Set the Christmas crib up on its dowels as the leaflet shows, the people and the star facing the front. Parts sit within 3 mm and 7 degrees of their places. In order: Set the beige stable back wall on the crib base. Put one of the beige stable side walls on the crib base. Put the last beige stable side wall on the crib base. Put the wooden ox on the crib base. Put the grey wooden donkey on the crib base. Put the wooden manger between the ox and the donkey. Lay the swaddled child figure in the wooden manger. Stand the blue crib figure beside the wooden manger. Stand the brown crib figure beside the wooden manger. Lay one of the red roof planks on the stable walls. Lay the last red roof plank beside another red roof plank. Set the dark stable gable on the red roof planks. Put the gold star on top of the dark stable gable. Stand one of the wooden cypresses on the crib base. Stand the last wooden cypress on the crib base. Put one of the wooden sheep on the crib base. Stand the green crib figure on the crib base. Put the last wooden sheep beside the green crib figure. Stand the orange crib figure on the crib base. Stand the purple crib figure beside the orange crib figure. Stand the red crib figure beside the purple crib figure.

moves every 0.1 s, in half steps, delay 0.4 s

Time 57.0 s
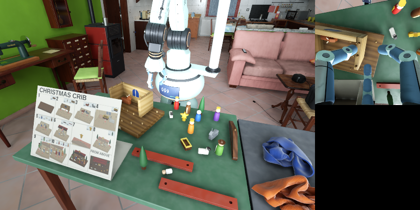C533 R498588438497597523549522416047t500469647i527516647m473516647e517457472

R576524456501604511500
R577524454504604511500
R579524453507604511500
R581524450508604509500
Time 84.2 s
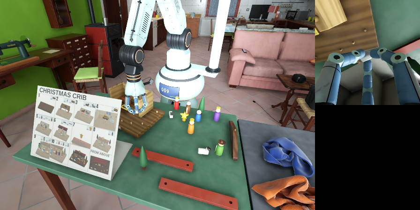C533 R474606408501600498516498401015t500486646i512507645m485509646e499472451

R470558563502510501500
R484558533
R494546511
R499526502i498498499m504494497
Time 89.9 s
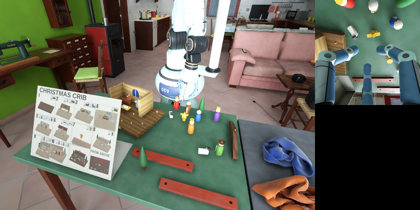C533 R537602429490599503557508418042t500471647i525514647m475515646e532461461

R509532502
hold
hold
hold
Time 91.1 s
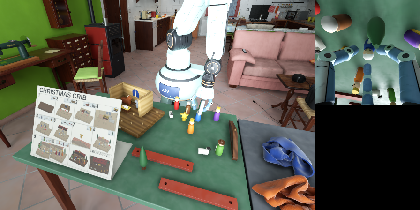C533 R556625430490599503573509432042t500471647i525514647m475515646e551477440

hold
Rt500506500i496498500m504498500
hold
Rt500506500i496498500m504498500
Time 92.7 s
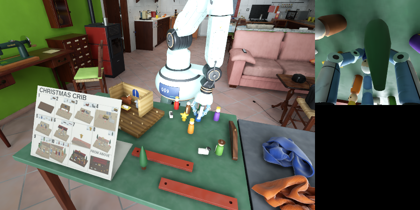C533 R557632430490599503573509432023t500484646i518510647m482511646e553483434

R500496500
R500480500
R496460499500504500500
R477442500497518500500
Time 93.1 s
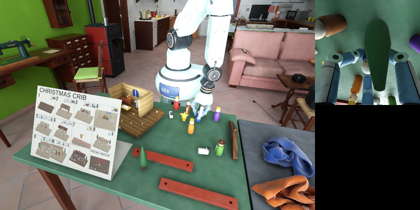C533 R556632430490599503573509432022t500484646i517510646m482510646e553483434

R456432498496536499500
R428426497494554498500
R408426496493566499500
R396430496493580499500
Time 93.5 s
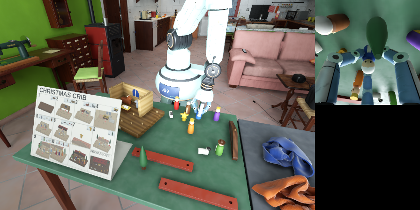C533 R556626430491600503571509430022t500484646i517510646m482510646e551479438

R390436496493590499500
R386442498494596498500
R382444500494602498500
R384452504496604499500
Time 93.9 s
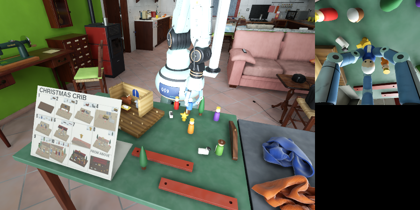C533 R539610429493600501535503407022t500484646i517510646m482510646e536466451

R386458508496604499500
R385464513496604499500
R384470517497606497500
R384480523500606497500i486494493m514493493
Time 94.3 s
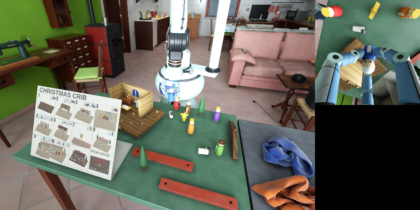C533 R514597429497600500464499407022t500484646i517510646m482510646e522458467

R381492527500606497500
R378508533500604497500
R378522538501604496500
R381538540504602495500
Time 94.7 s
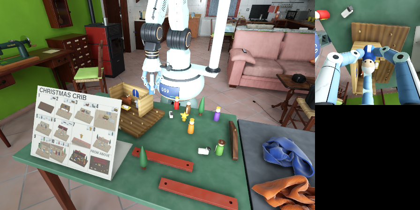C533 R490590433500600498409499459022t500484646i517510646m482510646e516456476

R386554540504594495500
R396572540503586497500
R410582536504576498500
R435586527504560498500
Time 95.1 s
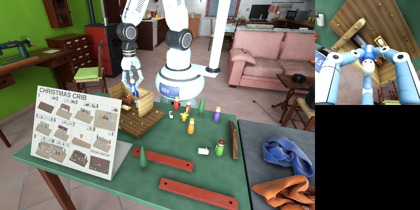C533 R465592440503600497406504534022t500484646i517510646m482510646e505459475

R458582517503544500500
R478568508503526500500
R492550504502512501500
R499528502
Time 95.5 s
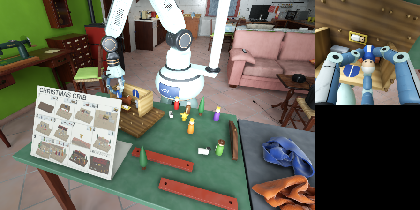C533 R444607448506600496442506581022t500484646i517510646m482510646e484469470

R500510500499502502500
hold
Ri485494493m515494493
hold
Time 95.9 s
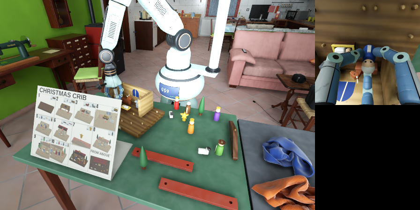C533 R439620449506600496457506590022t500484646i517510646m482510646e472479467

R501502498500498500500
R500504497502496501500
R500506497502496501500
R500506500
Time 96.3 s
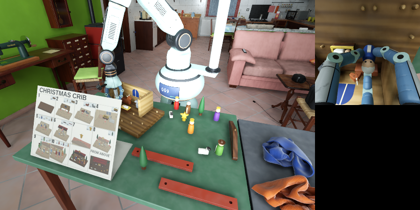C533 R439620449505600496458506590022t500485646i517510646m482511646e472480467

R500506500
R500506500
R500508500
R500508500
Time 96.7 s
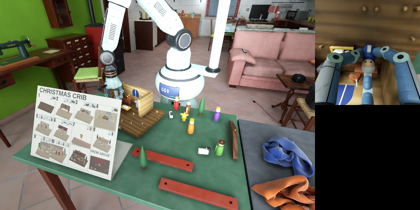C533 R440621449505600497456505589022t500485646i517510646m482511646e472481466

R500508500
R500508500t500508497
hold
hold
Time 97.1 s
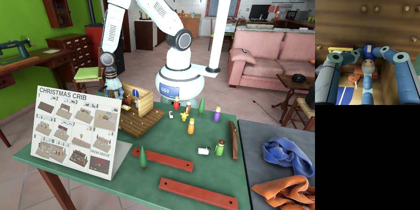C533 R440623449505600497456505589022t500485646i517510646m482511646e471482466

hold
Rt500504498i492497497m508497497
Rt500500499i499500500m501500500
Rt500498500i502501500m498501500
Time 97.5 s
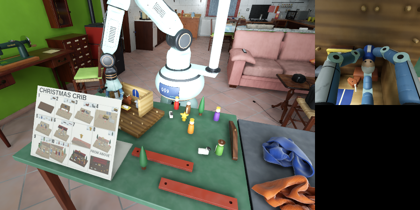C533 R440624449505600497456505589022t500485646i517510646m482511646e470483465

Rt500496500i503502500m497502500
Rt500489500i507504499m493504499
Ri507504500m493504500
Ri503502500m497501500
hold
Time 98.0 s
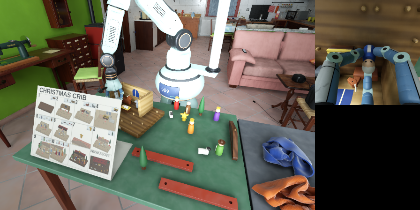C533 R440624449505600497456505589025t500483646i519511647m481512647e470483465

hold
hold
R500478500t500499500i501500500
R500452500m499500500
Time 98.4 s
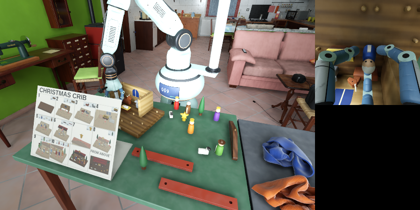C533 R440624449505600497456505589041t500472646i525515646m475514646e470483465

R506432499
R518424497
R545426485506500499500
R574434475510500500500
R599444469513500500500
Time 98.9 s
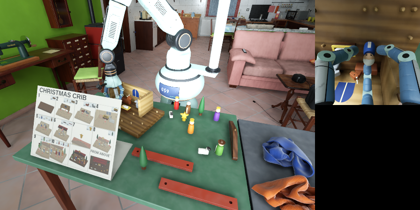C533 R440617449505600497456505589041t500471646i525514647m475514646e473479467

R617452469513500500500
R627460473516498500500
R627468482516500500500
R628484497516500500500
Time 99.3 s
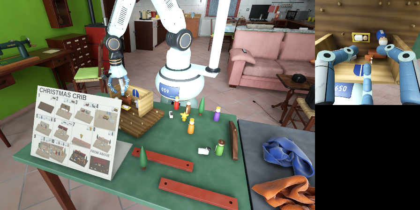C533 R452602445504600501456501590042t500471646i525515647m475514646e487468470

R631496513518500499500
R630508520518500499500
R634518518516500500500
R635526514514500498500
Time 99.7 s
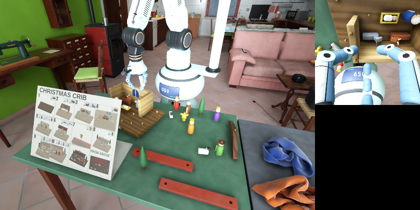C533 R479594441503599512455490589042t500471646i525515647m475514646e506460470

R632528511512500497500
R633534509510500498500
R629542509507500498500
R609550508
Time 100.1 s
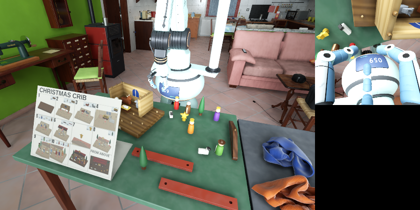C533 R507596445501597524455479587042t500471646i525515647m475514646e516458469

R590558506
R554558503
R526552500
R507532501500502497500
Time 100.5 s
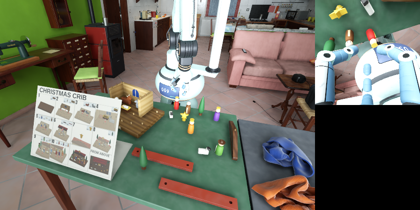C533 R535604447500595531455473585042t500471646i525515647m475514646e527462459

hold
R500502500
hold
hold
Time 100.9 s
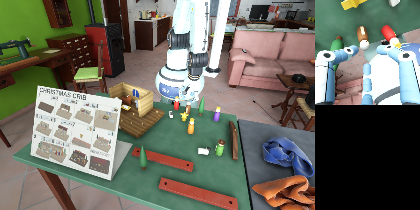C533 R545615448501595531455473585042t500471646i525515647m475514646e535470446

R500500500
R500510500
R501530498500502500500
R500546497
R500550497
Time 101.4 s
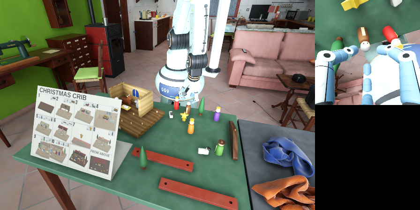C533 R545615448502595531455473585042t500471646i525515647m475514646e535471444

R501548498
R502540501
R500528500
hold
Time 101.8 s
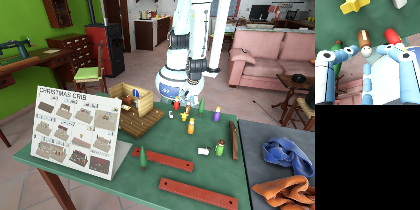C533 R545621448502595531456473586042t500471646i525515647m475514646e536476438

hold
hold
Rt500504500i496498500m504498500
hold
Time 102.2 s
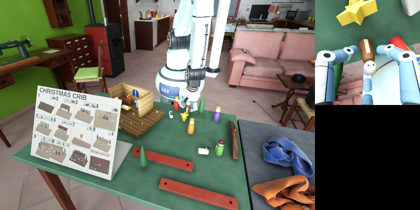C533 R545630447502595531456473586042t500471646i525515647m475514646e538484430

Rt500504500i496498500
Rt500504500i496498500m504498500
Rt500504500i496498500
Rt500504500i496497500m504498500
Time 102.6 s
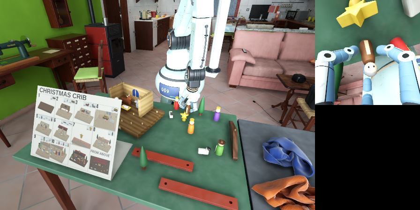C533 R545630447502595531456473586038t500473646i524514647m476513646e538484430

Rt500504500i496497500m504498500
Rt500504500i498499500m504498500
Rt500502499i496498498m503498498
Rt500506497i491495495m508495496
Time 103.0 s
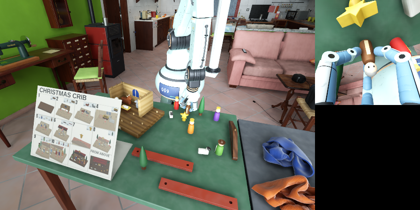C533 R545630447502595531456473586028t500478646i519511647m480511646e538484430

Rt500509495i486492492m513493493
hold
Rt500509496
hold
hold
